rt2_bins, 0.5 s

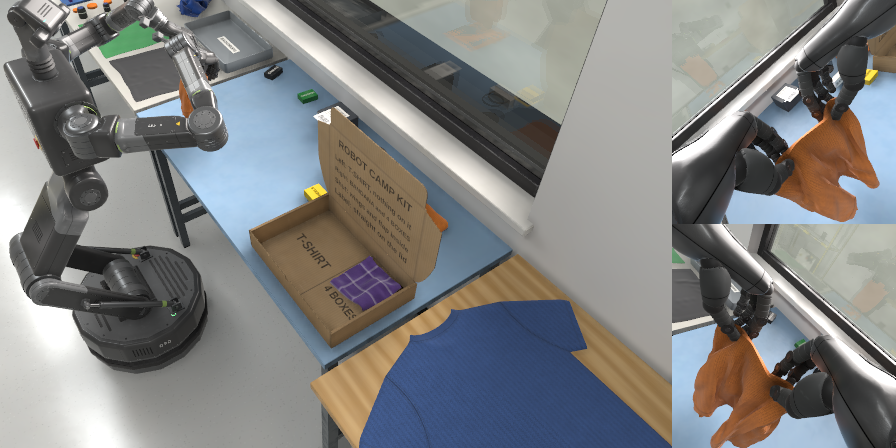R 445 -15 325, -1 22 -98, 89 44 9, 2, tips 20 42 123, 27 59 126, 4 59 126, -13 52 122, -28 53 109. L 444 87 326, -1 -21 -98, -90 43 -9, 0, tips 17 -46 121, 19 -63 126, 3 -59 125, -13 -54 121, -27 -55 109. Base. Camera -137 -1611 1385, 39 55 -74, 82 -57 1

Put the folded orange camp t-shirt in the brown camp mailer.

0 103 128 92 123 140 127 255 128 128 128 128 128 128 128 128 128 128 128 128 128 128 128 103 128 91 133 140 128 255 128 128 128 128 128 128 128 128 128 128 128 128 128 128 128 128 128 128
